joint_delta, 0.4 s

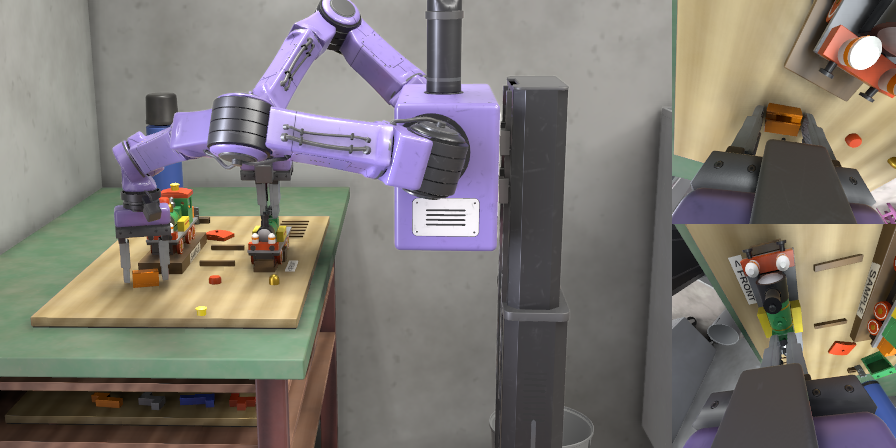R joints 136 20 56 117 -32 -89 11, 381 -87 115, 1 -24 -97, 100 3 1, 12. L joints 105 21 63 76 -45 -88 4, 576 98 40, 0 0 -100, -95 -33 0, 56. Torso joints 705. Base. Camera 52 1684 526, 11 -96 -24, -99 -11 -2

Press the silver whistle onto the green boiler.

R498505501501501499498489 L499500499499499502499452 B500500500
